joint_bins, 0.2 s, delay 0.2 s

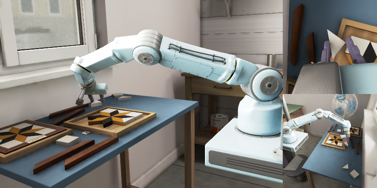R joints -36 67 -46 57 -10 68 58, 750 112 849, 24 -50 -83, -90 -43 0, 38. Torso joints 441. Camera -136 1040 1146, 54 -81 -22, -84 -55 -4

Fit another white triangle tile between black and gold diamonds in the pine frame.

124 136 122 114 122 163 145 122 128
